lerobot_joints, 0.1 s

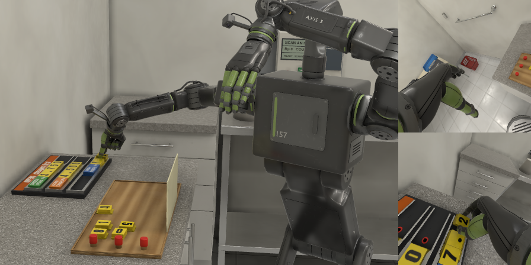R joints 109 127 -115 94 36 -87 133, 63 -769 36, 17 -32 -93, -88 -47 0, 15, tips 16 27 124, 15 68 125, 6 45 62, -10 43 56, -22 42 51. L joints 128 17 -83 95 91 -97 79, 426 -9 403, 0 0 -100, -100 0 0, 96, tips 15 12 123, 21 -106 124, 4 -106 125, -13 -107 122, -28 -104 102. Torso joints 441. Base. Camera 1494 594 671, -80 -53 -27, -56 83 3
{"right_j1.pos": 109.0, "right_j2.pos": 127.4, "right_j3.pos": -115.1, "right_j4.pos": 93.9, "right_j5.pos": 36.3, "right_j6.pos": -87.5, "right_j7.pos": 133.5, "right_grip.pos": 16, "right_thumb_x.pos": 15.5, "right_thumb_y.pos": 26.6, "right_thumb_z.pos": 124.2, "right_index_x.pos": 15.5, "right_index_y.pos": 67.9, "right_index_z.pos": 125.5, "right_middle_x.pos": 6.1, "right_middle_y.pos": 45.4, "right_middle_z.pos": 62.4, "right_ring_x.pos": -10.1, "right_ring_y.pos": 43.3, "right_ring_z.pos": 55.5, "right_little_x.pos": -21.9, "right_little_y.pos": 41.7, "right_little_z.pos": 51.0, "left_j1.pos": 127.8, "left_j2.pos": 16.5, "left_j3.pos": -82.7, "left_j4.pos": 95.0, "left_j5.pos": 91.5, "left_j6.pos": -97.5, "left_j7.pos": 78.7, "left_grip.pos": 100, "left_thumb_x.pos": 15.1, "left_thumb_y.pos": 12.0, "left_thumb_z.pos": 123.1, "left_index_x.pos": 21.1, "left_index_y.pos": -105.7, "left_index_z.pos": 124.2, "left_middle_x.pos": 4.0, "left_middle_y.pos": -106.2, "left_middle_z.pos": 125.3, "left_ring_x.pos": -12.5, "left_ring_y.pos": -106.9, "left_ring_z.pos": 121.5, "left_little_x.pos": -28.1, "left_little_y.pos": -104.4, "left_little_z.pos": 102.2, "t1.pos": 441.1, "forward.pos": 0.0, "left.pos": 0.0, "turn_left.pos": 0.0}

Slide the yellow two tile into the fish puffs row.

{"right_j1.pos": 109.2, "right_j2.pos": 122.6, "right_j3.pos": -115.7, "right_j4.pos": 89.4, "right_j5.pos": 41.9, "right_j6.pos": -91.0, "right_j7.pos": 129.0, "right_grip.pos": 0, "right_thumb_x.pos": 16.9, "right_thumb_y.pos": 44.2, "right_thumb_z.pos": 119.1, "right_index_x.pos": 17.7, "right_index_y.pos": 50.2, "right_index_z.pos": 120.2, "right_middle_x.pos": 6.1, "right_middle_y.pos": 44.6, "right_middle_z.pos": 63.1, "right_ring_x.pos": -10.4, "right_ring_y.pos": 42.8, "right_ring_z.pos": 55.6, "right_little_x.pos": -21.4, "right_little_y.pos": 41.3, "right_little_z.pos": 51.6, "left_j1.pos": 127.7, "left_j2.pos": 16.5, "left_j3.pos": -82.7, "left_j4.pos": 95.0, "left_j5.pos": 91.4, "left_j6.pos": -97.4, "left_j7.pos": 78.7, "left_grip.pos": 100, "left_thumb_x.pos": 15.1, "left_thumb_y.pos": 12.0, "left_thumb_z.pos": 123.1, "left_index_x.pos": 21.1, "left_index_y.pos": -105.7, "left_index_z.pos": 124.2, "left_middle_x.pos": 4.0, "left_middle_y.pos": -106.2, "left_middle_z.pos": 125.3, "left_ring_x.pos": -12.5, "left_ring_y.pos": -106.9, "left_ring_z.pos": 121.5, "left_little_x.pos": -28.1, "left_little_y.pos": -104.4, "left_little_z.pos": 102.2, "t1.pos": 441.1, "forward.pos": 0.0, "left.pos": 0.1, "turn_left.pos": 0.0}
